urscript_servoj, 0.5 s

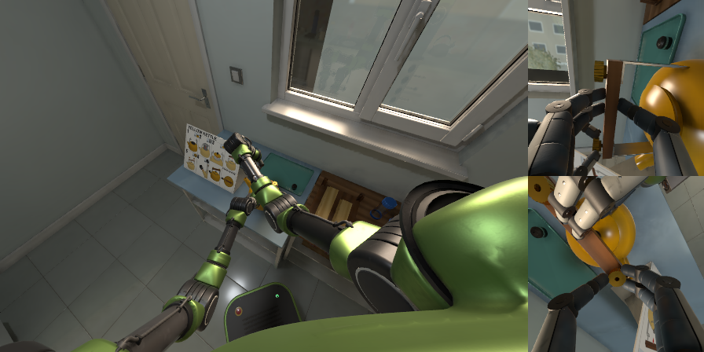R joints -14 36 66 -41 -103 -95, 668 -152 204, -1 0 -100, -15 99 0, 16, tips 0 -18 145, 12 15 147, -12 15 147. L joints -35 12 77 13 -49 -19, 597 -202 170, 65 -75 -14, -9 10 -99, 11, tips 0 8 141, 12 -20 146, -12 -20 146. Torso joints 707. Base. Head -18 52. Camera 104 -22 926, 58 -19 -79, -31 -95 0
servoj([-0.2364, 0.6331, 1.1597, -0.7190, -1.8028, -1.6566]) # right
rq_move(222) # right
set_thumb([0.000, -0.018, 0.145]) # right
set_index([0.012, 0.015, 0.147]) # right
set_middle([-0.012, 0.015, 0.147]) # right
servoj([-0.6090, 0.2167, 1.3466, 0.2199, -0.8550, -0.3332]) # left
rq_move(233) # left
set_thumb([0.000, 0.008, 0.141]) # left
set_index([0.012, -0.020, 0.146]) # left
set_middle([-0.012, -0.020, 0.146]) # left
set_torso([0.707])
set_base([0.000, 0.000, 0.0000])
set_head([-0.3168, 0.9160])

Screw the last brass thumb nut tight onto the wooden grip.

servoj([-0.1870, 0.4475, 1.4672, -0.3771, -1.3111, -2.5993]) # right
rq_move(251) # right
set_thumb([0.000, -0.018, 0.144]) # right
set_index([0.012, 0.014, 0.146]) # right
set_middle([-0.012, 0.014, 0.146]) # right
servoj([-0.6082, 0.2190, 1.3304, 0.2164, -0.8652, -0.3319]) # left
rq_move(255) # left
set_thumb([0.000, -0.007, 0.132]) # left
set_index([0.012, 0.002, 0.138]) # left
set_middle([-0.012, 0.004, 0.136]) # left
set_base([0.000, 0.000, -0.0002])
